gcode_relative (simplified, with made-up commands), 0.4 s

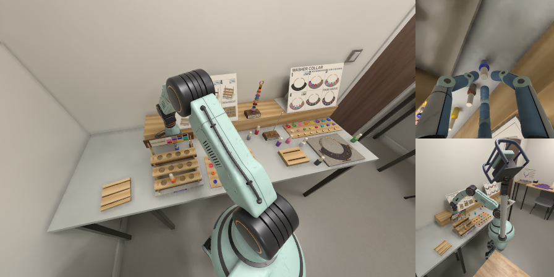R 571 -72 893, 1 0 -100, 87 -49 1, 26, tips 0 -21 147, 19 11 147, -18 11 147. Base. Head -43 49. Camera 27 157 1557, 48 -45 -75, -68 -73 0

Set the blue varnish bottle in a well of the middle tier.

G91 G1 X-1.1 Y-0.8 Z-23.6 A0.0 B0.0 C0.0 S12.1
M100 (thumb) 0.0 3.2 -1.2
M100 (index) -3.8 -2.6 -1.9
M100 (middle) 3.8 -1.3 -1.6
